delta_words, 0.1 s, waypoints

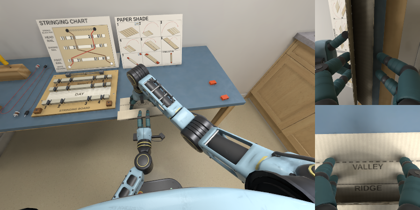R -78 533 399, -2 99 12, 99 0 14, 112, tips 19 -66 131, 19 66 131, -19 66 131, -19 -67 131. L -66 537 315, -7 12 99, 1 99 -12, 43, tips 18 24 131, 19 -36 131, -19 -35 131, -19 23 131. Base. Camera 1407, 0 81 59, 100 0 0

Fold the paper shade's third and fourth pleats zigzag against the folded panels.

R down 6 tipaway 0t500500500i500500500m500494502r500503501 L left 1 up 2 away 9 tipaway 5 cw 1 close 4t500500500i500505500m500508500r500500500 B500500500
